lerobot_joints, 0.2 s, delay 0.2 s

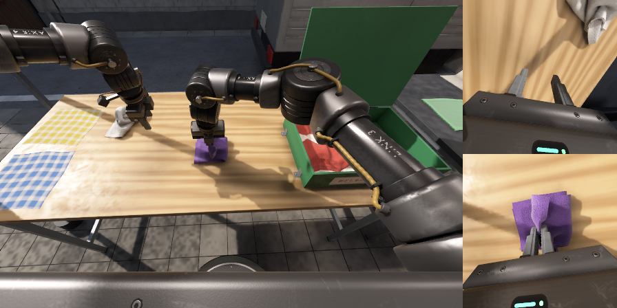R joints 92 -12 -101 65 -73 -7 162, 582 86 865, 26 7 -96, 11 -99 -4, 8. L joints 112 32 -121 91 -67 3 65, 624 314 941, 25 9 -96, 96 11 26, 48. Torso joints 685. Base. Head 0 52. Camera 125 1 1374, 61 0 -79, 0 -100 0
{"right_j1.pos": 92.2, "right_j2.pos": -12.0, "right_j3.pos": -101.2, "right_j4.pos": 65.5, "right_j5.pos": -73.2, "right_j6.pos": -7.1, "right_j7.pos": 162.1, "right_grip.pos": 7, "left_j1.pos": 112.0, "left_j2.pos": 32.2, "left_j3.pos": -121.4, "left_j4.pos": 91.5, "left_j5.pos": -66.9, "left_j6.pos": 2.9, "left_j7.pos": 64.9, "left_grip.pos": 44, "t1.pos": 684.7, "forward.pos": 0.0, "left.pos": 0.0, "turn_left.pos": 0.0, "pan.pos": 0.0, "tilt.pos": 52.0}

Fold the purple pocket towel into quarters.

{"right_j1.pos": 92.0, "right_j2.pos": -12.5, "right_j3.pos": -101.3, "right_j4.pos": 64.9, "right_j5.pos": -73.1, "right_j6.pos": -7.1, "right_j7.pos": 161.9, "right_grip.pos": 6, "left_j1.pos": 112.0, "left_j2.pos": 32.3, "left_j3.pos": -121.4, "left_j4.pos": 91.5, "left_j5.pos": -66.9, "left_j6.pos": 2.9, "left_j7.pos": 64.9, "left_grip.pos": 44, "t1.pos": 684.7, "forward.pos": -0.1, "left.pos": 0.0, "turn_left.pos": 0.0, "pan.pos": -0.1, "tilt.pos": 52.0}
